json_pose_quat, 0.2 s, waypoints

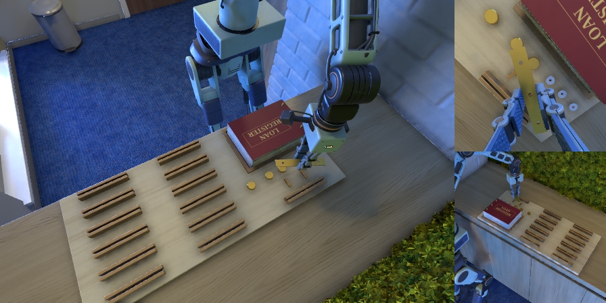R 564 -106 113, 0 0 -100, -90 44 0, 21. Base. Camera 716 -445 687, -41 26 -87, 49 87 3
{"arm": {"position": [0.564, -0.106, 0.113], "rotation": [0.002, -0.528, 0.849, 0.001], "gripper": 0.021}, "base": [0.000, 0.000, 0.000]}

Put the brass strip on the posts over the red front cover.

{"arm": {"position": [0.553, -0.102, 0.124], "rotation": [-0.002, -0.462, 0.887, 0.000], "gripper": 0.000}}
